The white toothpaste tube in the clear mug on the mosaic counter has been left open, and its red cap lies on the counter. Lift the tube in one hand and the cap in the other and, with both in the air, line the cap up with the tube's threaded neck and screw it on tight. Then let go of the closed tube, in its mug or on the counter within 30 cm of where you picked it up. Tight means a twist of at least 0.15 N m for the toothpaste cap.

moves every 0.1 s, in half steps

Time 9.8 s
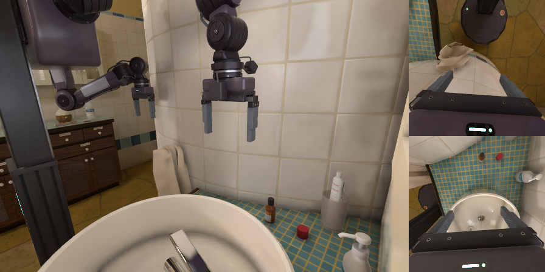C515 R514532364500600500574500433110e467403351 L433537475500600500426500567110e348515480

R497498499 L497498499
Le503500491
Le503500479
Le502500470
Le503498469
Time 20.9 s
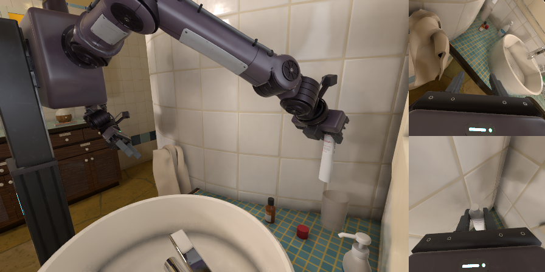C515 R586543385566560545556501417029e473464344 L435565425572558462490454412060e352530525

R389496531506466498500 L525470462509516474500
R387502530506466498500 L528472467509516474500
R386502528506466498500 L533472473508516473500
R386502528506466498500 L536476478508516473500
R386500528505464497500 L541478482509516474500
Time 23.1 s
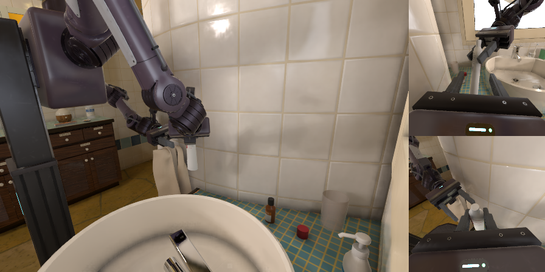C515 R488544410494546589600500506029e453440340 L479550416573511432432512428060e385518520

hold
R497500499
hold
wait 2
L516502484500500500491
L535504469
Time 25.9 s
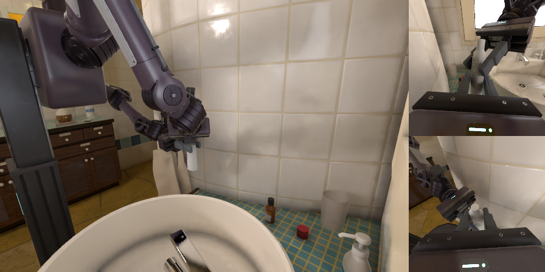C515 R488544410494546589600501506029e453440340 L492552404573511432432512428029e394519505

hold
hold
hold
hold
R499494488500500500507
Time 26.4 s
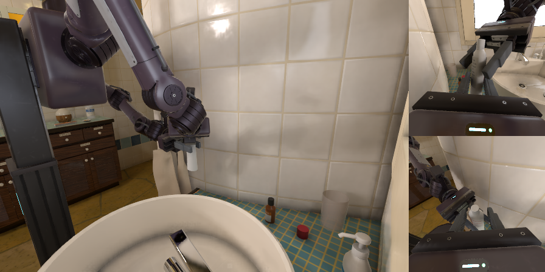C515 R488544411494546589600501506048e454440340 L492552404573511432431513428029e394519505

R500484471
R503474450499498498500
R510466433497494495500
R524470438494486492500
R535484462489478488500
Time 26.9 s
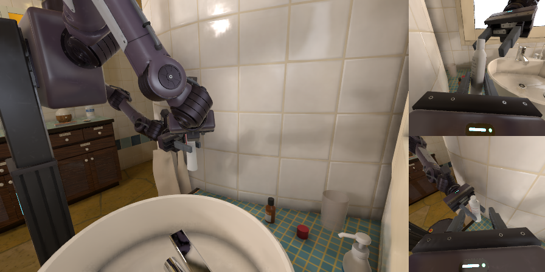C515 R491537397491548587599497511055e449435341 L492552404573511432431513428029e394519505

R544496483486474483500
R547498488485472481500
R546498486486472483500 L495486503502498499500
R545498484488474482500 L491466508506496501500
R545498484487474480500 L490444514508494502500
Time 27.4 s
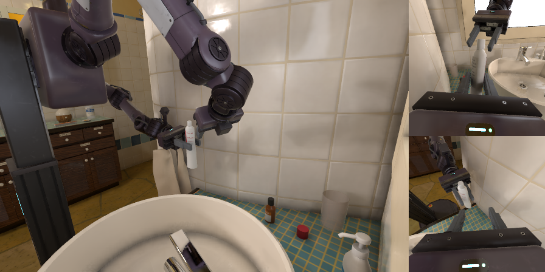C515 R504537392479562576591485538055e460432348 L492549405574513434433514427029e394518507

R546498486485474481500 L489422519511492502500
R546498486485472481500 L488408525515490504500
R548498485485472481500 L488402525517490503500
R549498484486474483500 L488402525517488503500
R547498483486474483500 L485402524517488503500
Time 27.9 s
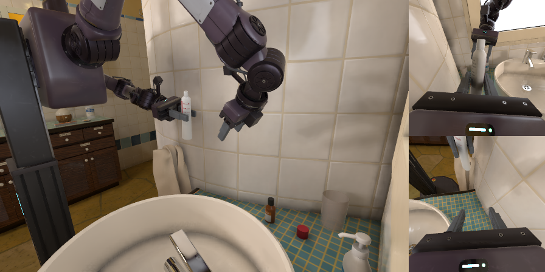C515 R518537388473575560575478562055e470430358 L489525412579524444439522424029e396505518

R547498483485474481500 L485402524517490503500
R549496484487472480500 L488402525515490504500
R549496484487472480500 L490416524512490504500
R549498484485474481500 L491434516511492502500
R549498484485474481500 L494458509
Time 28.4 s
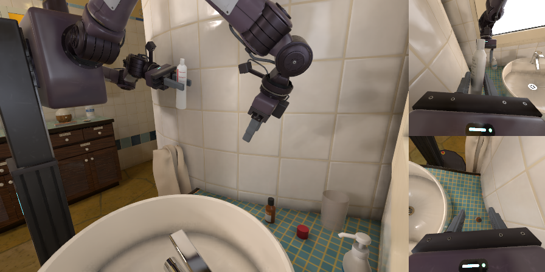C515 R533537383473587541551477583055e479429370 L487502419583533455446531422029e400494521

R551496483485474481500 L495482503503498501500
R549494484485472481500
R549496484485472481500
R551496483487474480500
R551496483488474482500
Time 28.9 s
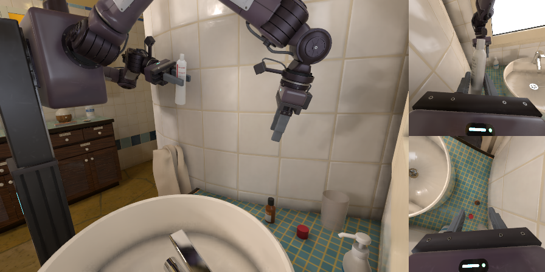C515 R548537378481596522524483595055e485431381 L487500419584534457447532422029e400493521

R549494484486472483500
R552494484485472481500
R552494487485474481500
R549494487486474483500
R543494485489476483500
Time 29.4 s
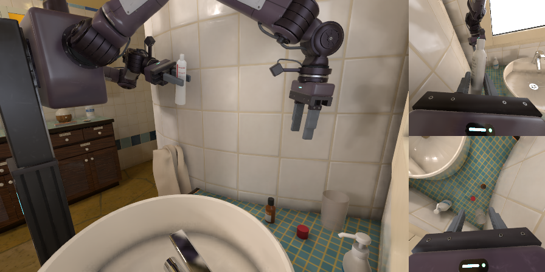C515 R563536374493600505496495600055e490435390 L487500419584534456446532422029e400493521

R533496488491482487500
R517496493494490492500
R506496498
hold
hold
hold
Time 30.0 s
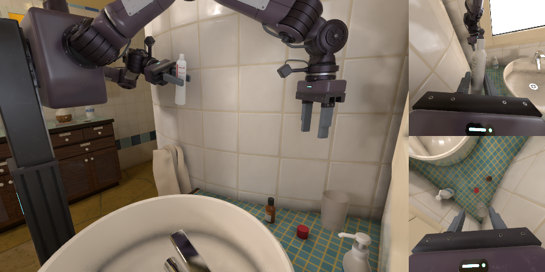C515 R568536372499600500487500599055e492437392 L487500419583534456446532422029e400493521

hold
R494498499
hold
R494496499
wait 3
R496500501 L496500501
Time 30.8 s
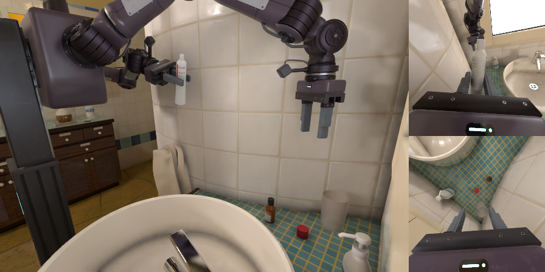C515 R568536372499600500487500599055e491436392 L487500419584534456446532422029e400493521

R496506501e505518504 L496506501e501512497
R496518501e504530502 L497518499e502524496
R497528499e503540501 L497528499e503532498
R497536499e503546498 L497536499e502536499
R497542499e506550498 L497544499e500540500
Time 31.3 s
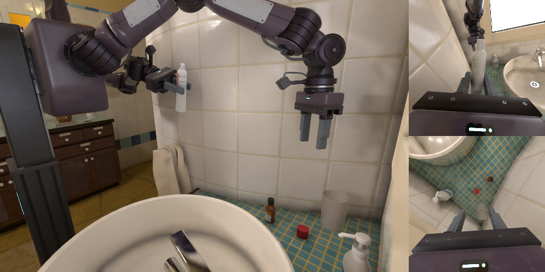C515 R568544372499600500487500599055e492443392 L487508419583534456446532422029e400500521

R496546501e506550498 L496546501e500540500
R496540501e504548499 L496540501e500538500
R496532501e502544499 L496534501e503536498
R497534499e502546499 L497536499e503538498
R496536501e503548498 L497536499e502540496
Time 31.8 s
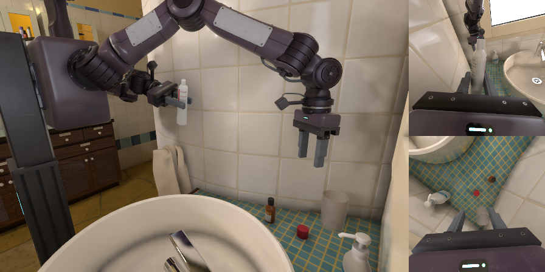C515 R568555372499600500487500599055e492454392 L487519419583534456446532422029e400511521

R496538501e504548499 L497538499e501540497
R497536499e504546499 L496536501e502538499
R497534499e503544498 L496536501e502538499
R496532501e502544499 L497534499e503536498
R496536501e502546499 L497536499e503538498
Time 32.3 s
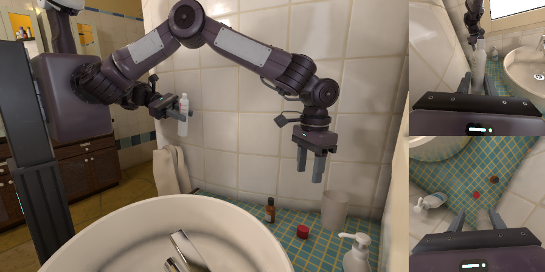C515 R568566372499600500487500599055e492465392 L487530419584534456446532422029e400522521

R497538499e503548498 L496538501e502540499
R497536499e504546499 L496536501e502540499
R496532501e503544501 L497534499e502538496
R496536501e503544501 L497536499e503538498
R497536499e503546498 L497538499e502538499
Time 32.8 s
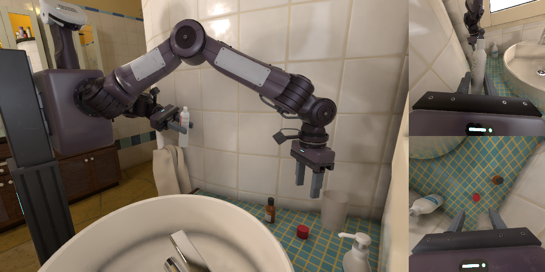C515 R568577372499600500487500599055e492476393 L487541419583534456446532422029e400533521

R497534499e503544498 L497534499e502536499
R497532499e502542499 L497532499e502536499
R496532501e502542499 L496532501e502536499
R496532501e503544501 L496534501e502538499
R497532499e503544501 L498532501e503538498
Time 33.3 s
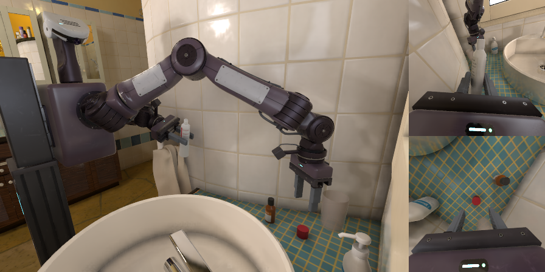C515 R568587372499600500487500599055e492486392 L487551419584534456446532422029e400543521

R497526499e502540499 L498526501e505536497
R497516499e499530498 L497516499e505526497
L496506498
R496498501
hold
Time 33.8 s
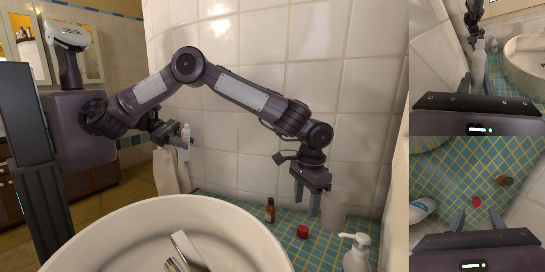C515 R568590372499600500487500599055e491491392 L487554419584534456446532422029e400548521

hold
hold
R497516499499500498493
R499538498
R499558498
R499566498 L497498499
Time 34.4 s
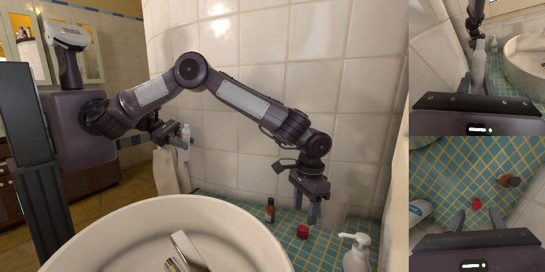C515 R568598372499600500487500599054e494495392 L487554419584534456446532422029e400548521

R499560498
R497548499499498498497
R497536499
R497524499
R497512502
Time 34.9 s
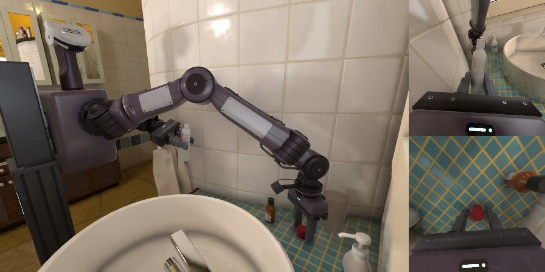C515 R568611371500600499486501599045e497504392 L487554419583534456446532422029e400548521

R496502501
hold
R497496499502500499493
hold
hold
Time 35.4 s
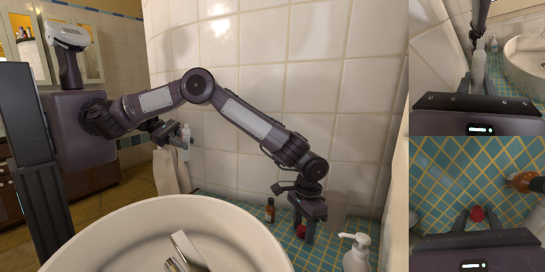C515 R568611371500600500486500599045e497504391 L487554419583534456446532422029e400548521

hold
R496498501500500500493
hold
R496498501500500500493
hold
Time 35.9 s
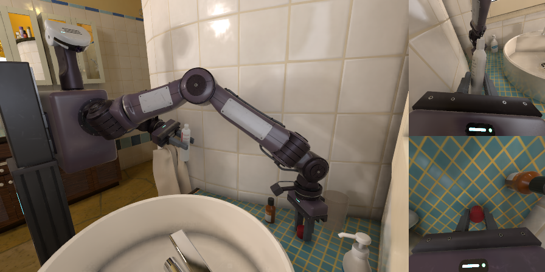C515 R568612371500600500486500599030e497504391 L487554419583534456446532422029e400548521

R498496501499500498493
hold
hold
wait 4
R498498501
hold
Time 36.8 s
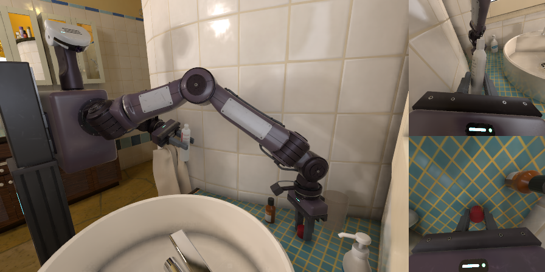C515 R569612372501600499486501599030e497504392 L487554419583534456446532422029e400548521

hold
hold
R496474501
R496448501
R496420501
R494404502501498502500
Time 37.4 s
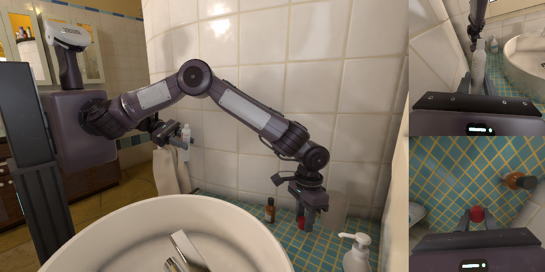C515 R569604372501600500486501599030e494497392 L487554419583534456446532422029e400548521

R484396506503490501500
R471402510503482498500
R458422513507474496500
R451444516508468494500e466452513
R449458517508466494500
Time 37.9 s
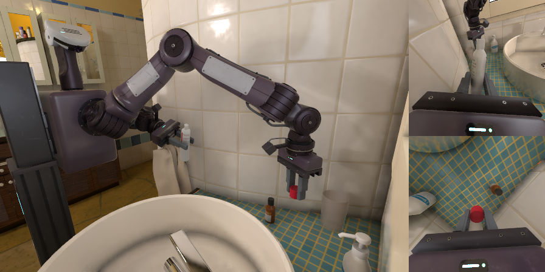C515 R561579375504600505468497595030e484479395 L487554419583534456446532422029e400548521

R449464517508464494500e458454487
R447466518511464495500e442450442
R446466520511464495500e435458421
R445466518508464494500e436472423
R446464520508464494500e440484429
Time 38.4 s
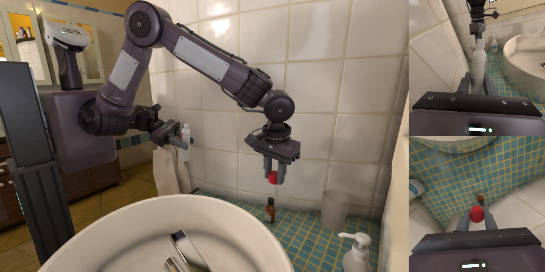C515 R547570380507598516437492578030e467466382 L487554419583534456446532422029e400548521

R447464521508464494500e445494433
R447466518508464494500e449500435
R446466517508464494500e452508439
R446466517508466494500e455514441
R446464520508466494500e459518446
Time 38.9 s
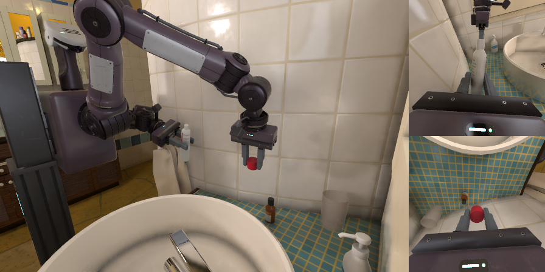C515 R534561385506597525416491554030e450466364 L487554419583534456446532422029e400548521

R446464520509464496500e462520451
R447466518509464496500e467524455
R447466518508464494500e469524458
R445466518510464493500e471524464
R445464518510464493500e473524467
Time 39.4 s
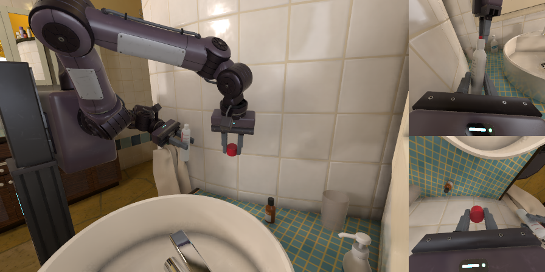C515 R518551391501593536402494519030e438473351 L487554419583534456446532422029e400548521

R445464518508464494500e481526472
R445464518508464494500e486524476
R447466518509464496500e487522480
R445466518509464496500e489520483
R445466518508466494500e490518485
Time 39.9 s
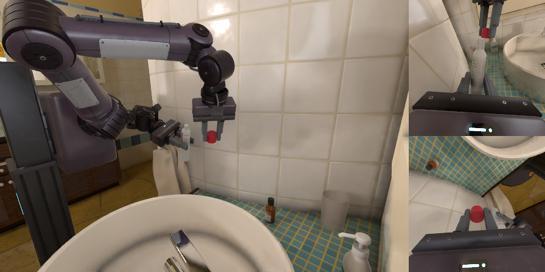C515 R505543395494590542401499488030e431480344 L487554419583534456446531422029e400549521

R445464518508466494500e491514487
R443464523509466496500e494510492
R445466532509470496500e497510492
R458474538505482497500e503514491
R471484539
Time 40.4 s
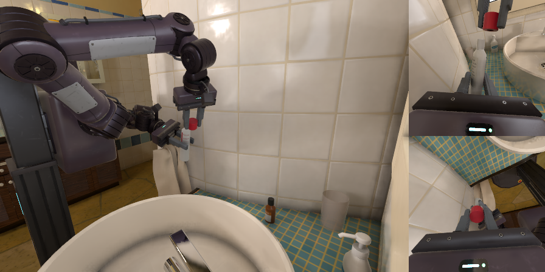C515 R490533403486587546409507459030e428484340 L487554419584534456446532422029e400548521

R485492524
hold
hold
hold
R489498509
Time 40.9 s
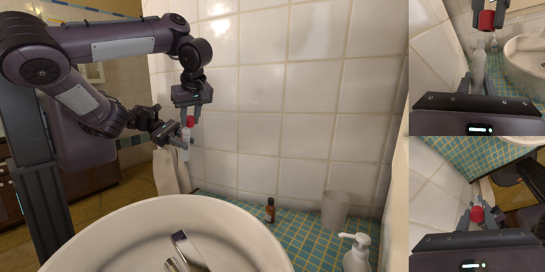C515 R488533407485587546409506459030e429486339 L487554419583534456446532422029e400548521

R485498520
R486500522
R488500518
R491502511
R493504507
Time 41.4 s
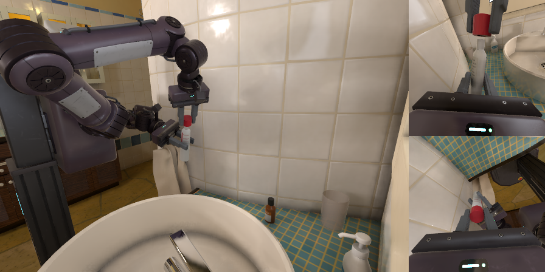C515 R485533411485587546409506459030e431489337 L487554419583534456446532422029e400548521

R493504504
R497504502
R498502501500498500500
R500500500
R499500498
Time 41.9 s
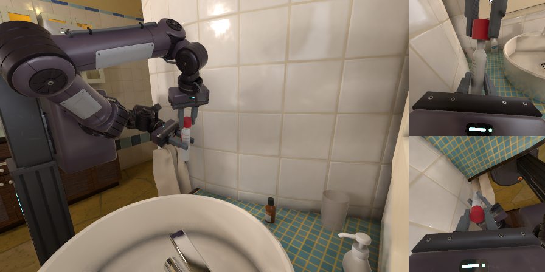C515 R485534412484587546410506458030e432489337 L487554419584534457446531422029e400548521

R496500498
R493498497
R493496500
hold
R495498503
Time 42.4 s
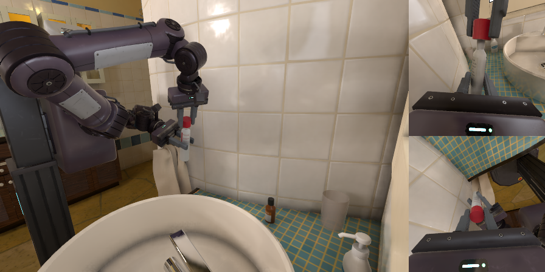C515 R485534412485587546409506458030e431490337 L487554419583534456446532422029e400548521

R498498504
R499498503
hold
R500498500 L497498499
R499500498
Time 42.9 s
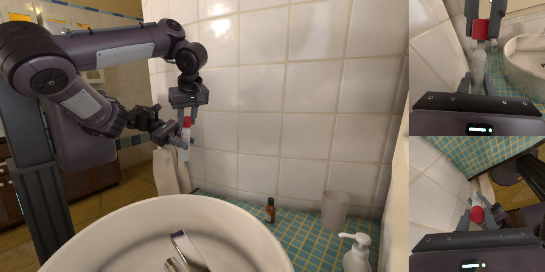C515 R485534412485587546409506458030e432489337 L487554419584534456447531421029e400548521

hold
R496502501
R494504502
hold
hold
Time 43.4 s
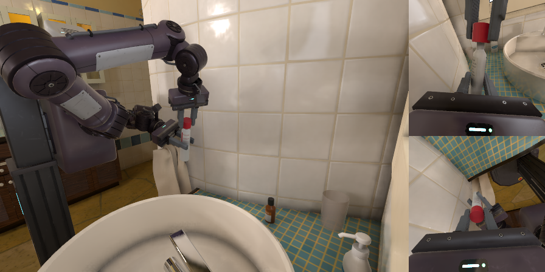C515 R485535412485587546409506458030e432490337 L487554419583534456446532422029e400548521

hold
R495502503
R494506506
R496508505
R495508503499508503500
R497504502493540519500
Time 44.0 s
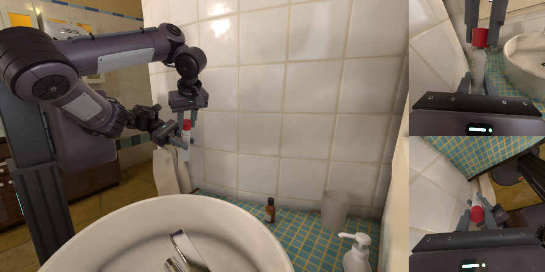C515 R485537413485587546408506460030e433492336 L487554419583534456446532422029e400548521

R496502501487572538500
R497500502483588547500e506498501
R497500502483592547500
R494500502483590547500e503500501
R496502501483590547500e503498501
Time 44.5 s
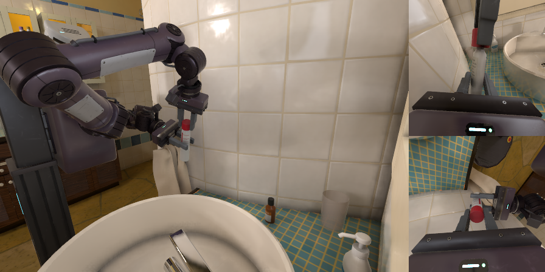C515 R485537414485588546413466537030e434493335 L487554419583534456446531422029e400548521

R496502501483592547500e506500501
R496502501483592547500e502498503
R496502501482592548500
R496500501482592548500e507498503
R496500501483590547500e502494503
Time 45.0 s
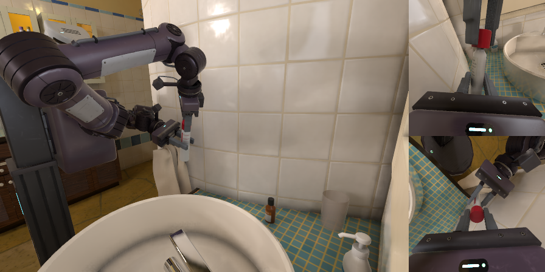C515 R485537413485588546493453588030e435493335 L487554419583534456446531422029e400548521

R496500501483590547500e504498502
R496502501483590547500e502494503
R496502501483590550500
R496500501483592550500e502494503
R496500501482592548500
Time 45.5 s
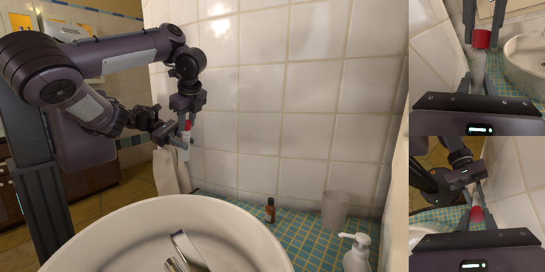C515 R485537413485588546579483559030e434493336 L487554419583534457446531422029e400548521

R496500501483590547500e507502500
R496500501483588547500e499494503
R496500501485590549500
R496500501485590549500e501498502
R496500501483590547500
